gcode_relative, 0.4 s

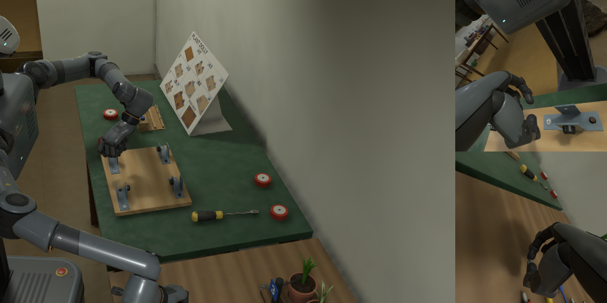R 629 -510 823, 17 -6 -98, 56 82 5, 0, tips 17 34 107, 25 55 109, 6 44 65, -13 41 59. L 385 96 894, 1 0 -100, 70 71 0, 8, tips 17 -29 108, 25 -64 109, 6 -43 74, -13 -40 67. Base. Camera 644 -1416 2022, 7 81 -58, 100 -2 9

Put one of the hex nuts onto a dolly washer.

T1 G91 G1 X-0.2 Y0.2 Z12.6
T2 G91 G1 X0.0 Y0.0 Z0.0 A0.0 B0.0 C0.0 S8.0
